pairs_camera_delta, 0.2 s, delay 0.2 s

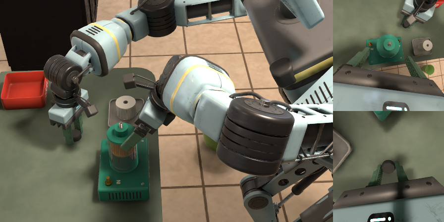R -246 62 1381, 0 74 67, -44 61 -66, 35. L -71 40 1176, -51 52 68, 28 -65 71, 100. Base. Camera 1786, 0 -74 -67

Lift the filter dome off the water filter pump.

R: position x=+0 y=-9 z=-8 rotation rx=-0.5 ry=+0.3 rz=+0.4 grip=+23 | L: position x=-24 y=+17 z=+19 grip=-16 | base forward=+0 left=+0 turn_left=+0.0
